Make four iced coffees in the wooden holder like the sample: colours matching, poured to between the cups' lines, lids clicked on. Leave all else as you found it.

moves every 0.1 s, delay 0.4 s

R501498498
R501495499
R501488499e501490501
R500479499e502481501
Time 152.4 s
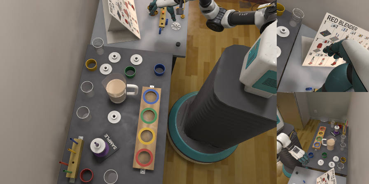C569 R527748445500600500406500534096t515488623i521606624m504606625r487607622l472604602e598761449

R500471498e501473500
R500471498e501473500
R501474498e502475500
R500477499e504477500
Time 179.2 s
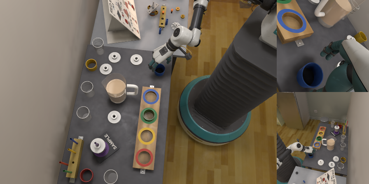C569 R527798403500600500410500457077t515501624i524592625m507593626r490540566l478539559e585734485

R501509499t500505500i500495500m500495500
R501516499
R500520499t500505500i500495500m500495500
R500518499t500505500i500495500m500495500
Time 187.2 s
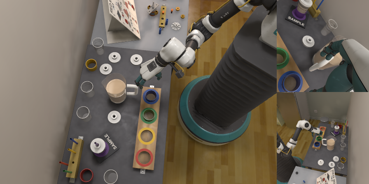C569 R510762366502600498408501460077t515501625i524592625m507592625r490540566l479539559e575757429

R457507534500505501500
R456506536500505501500
R457507536500504501500
R457507538500504501500
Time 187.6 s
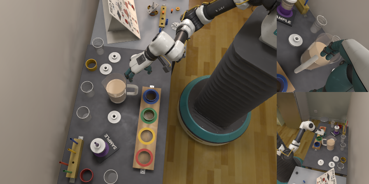C569 R497762374502600499406502467077t515501625i524592625m507592625r490540566l479539559e564749440

R457508539500504501500
R458509541500504501500
R461511542501503501500
R464513544501503501500
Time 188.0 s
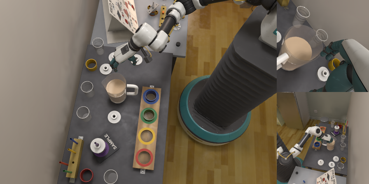C569 R480765388502600499404501472077t515501625i524592625m507592625r490540566l479540559e555735455

R466514545
R469516547500502501500
R472517545500502501500
R476517542501502501500
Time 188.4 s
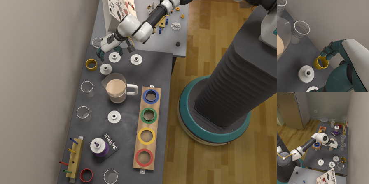C569 R464770404501600499403501477077t515501625i524592625m507592625r490540566l479540559e550725462

R479516536
R481514531501501501500
R485511523
R491506514500501501500
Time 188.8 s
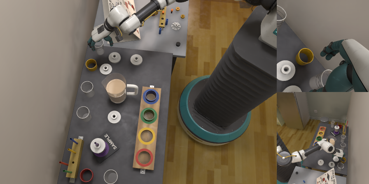C569 R451777422501600499402501479077t515501625i524592625m507592625r490540566l479540559e549722462

R496503507
hold
hold
hold
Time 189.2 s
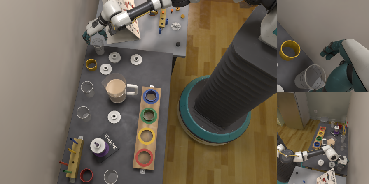C569 R443782433501600500402501480077t515501625i524592625m507592625r490540566l479540559e546724456

hold
hold
R504497499
hold
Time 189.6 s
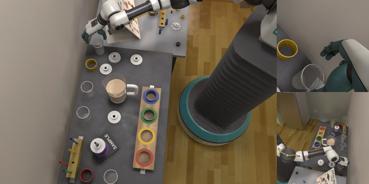C569 R442783435500600500402500481077t515501625i524592625m507592625r490540566l479540559e546724454

hold
hold
R502501500500501500500
R502505500
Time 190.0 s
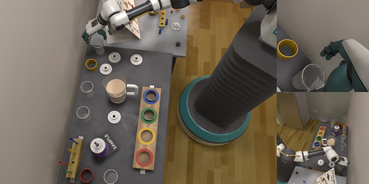C569 R443783434500600500402500481077t515501625i524592625m507592625r490540566l479540559e546724454

R503512500501501500500
R504516500t500505500i500494500m500494500
R503518501t500511500i500488500m500488500
R502516500t500511500
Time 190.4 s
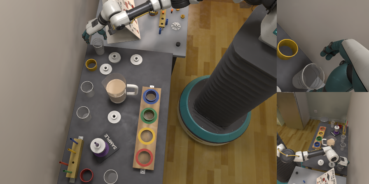C569 R443784435500600500402500482077t515501625i524592625m507592625r490540566l479540559e546724455

R502512500t500502500i500499500m500499500
R503507499t500506500i500498500m500497500r500500498l500500498
R503502500t500507500i500497500r500500497
Rm499495499l500500497
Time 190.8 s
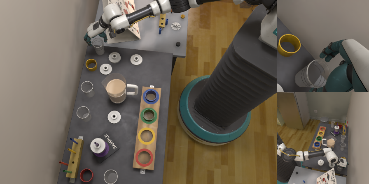C569 R443791435500600500402500482062t515508625i524584626m507585625r490540566l479540559e546727451

Rt500506499i499496499m500495499r500500497
R502498499t500506499r500500497l501501498
Rt500507499l501501498
Ri500497500r500500497l500501498
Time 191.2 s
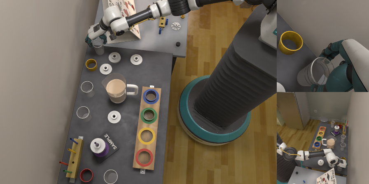C569 R443794435500600501402500482054t515513625i524581626m507582626r490540564l479540558e546728448

Rl500500498
hold
Rt501506500r500501499l500501498
R502494500
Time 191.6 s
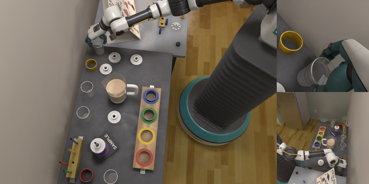C569 R443794435500600501402500482053t515513624i523580625m507581625r490540561l479540555e546729447

R502489500t500505500r499502499
R502480500t500506500i500498500l500500501
R503471499t500507499
R506466495500499500500
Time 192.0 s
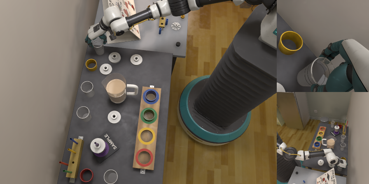C569 R443794435500600501402500482053t515513624i524580625m507581625r490541559l479541553e546729447

R510466489500498500500i500497500l501500500
R515472480500497500500l501500499
R521479470500496500500t500506500
R527485462500496500500t500505500i499498500m500497500l500499500
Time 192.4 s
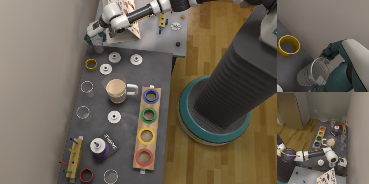C569 R443787435500600501402500482053t515513624i524580625m507581625r490542558l478541553e546727452

R531489457499496500500t500504500r500500501l500499501
R535490455499497500500
R539491456500497499500t500506500i500498500l501500501
R543491459500497499500
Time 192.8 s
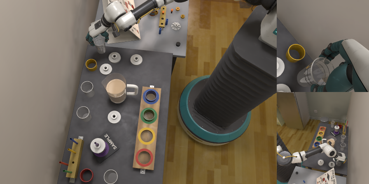C569 R449777426500600501403500478053t515512624i524580625m507581625r490542558l478541552e548721462

R545490461
R548489462499498500500
R550488463500498500500
R550489465500497499500
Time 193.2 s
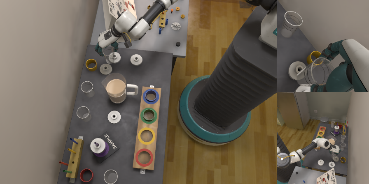C569 R463774409500600501403500474053t515512624i524580625m507581625r490542559l478541554e550721466

R549489465
R547491466500497499500
R543492467500497500500
R538494469500497500500
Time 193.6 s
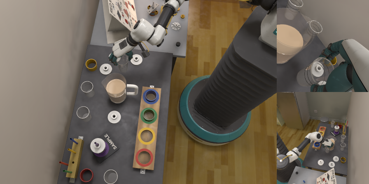C569 R481770395499600500404499471053t515512625i524580625m507581626r490542559l479541554e554725467

R533496470500497500500
R529499470500496500500
R526502469500494500500
R523509470500494500500
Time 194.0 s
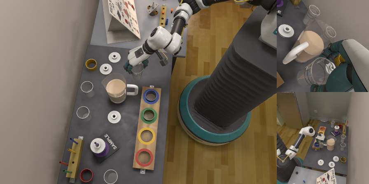C569 R498767382499600500405499468053t515513625i524580625m507581626r490542559l479541554e561740459

R520517472500494500500
R515521478500496500500
R510519486500497500500
R506514494
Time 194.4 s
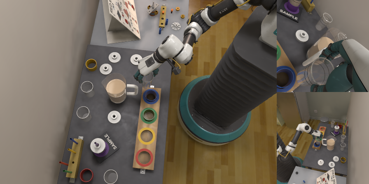C569 R509767371499600500407499462053t515513625i524580625m507581626r490542559l479541554e573755440

hold
hold
hold
hold
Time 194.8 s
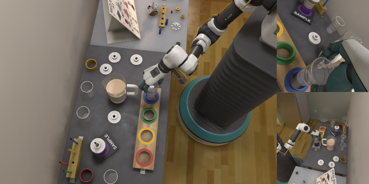C569 R515775363500600500410499457053t515513625i524580625m507581626r490542559l479541554e584761428

hold
R500499499
hold
hold
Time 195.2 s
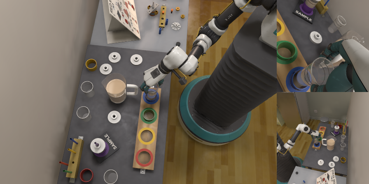C569 R515776363500600500410499457053t515513625i524580625m507581626r490542559l479541554e586762428

hold
R500501500501500500500
R501504500
R501509500502500500500
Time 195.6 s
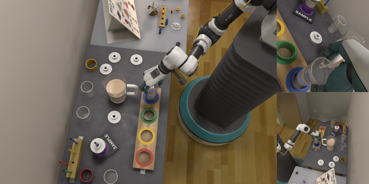C569 R515776363500600500410499457053t515513625i524580625m507581626r490542559l479541554e586762428

R502512500
R501514500
R501515499
R501519500
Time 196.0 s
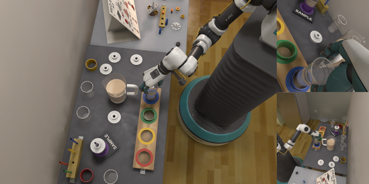C569 R515778363500600501410500457053t515513625i524580625m507581626r490542559l479541554e586762428

R501522500
R501520500
R501513499500500500500t500504500
R501506499t500501500i500499500m500499500
